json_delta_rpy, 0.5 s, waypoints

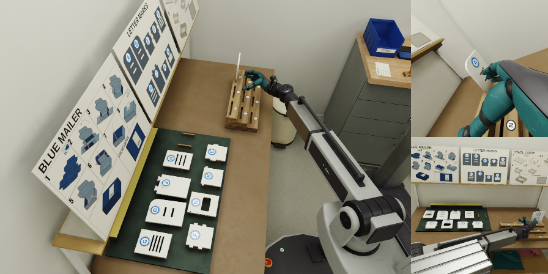R 219 -836 149, 90 -34 -27, -35 -94 0, 93, tips 15 -18 118, 21 112 115, 4 113 119, -13 113 115, -29 109 93. Base. Camera 676 371 1139, -14 -65 -75, -98 19 3

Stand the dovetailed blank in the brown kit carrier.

{"arm": {"position": {"x": 139.5, "y": 146.7, "z": -13.3}, "rotation": {"roll": 9.0, "pitch": 23.2, "yaw": 2.1}, "thumb": {"thumb_x": -0.2, "thumb_y": -0.4, "thumb_z": -1.2}, "index": {"index_x": 0.0, "index_y": 0.6, "index_z": -1.1}, "middle": {"middle_x": 0.0, "middle_y": 0.5, "middle_z": -0.3}, "ring": {"ring_x": 0.0, "ring_y": 1.1, "ring_z": -1.0}, "little": {"little_x": 0.1, "little_y": 0.4, "little_z": -0.9}}}
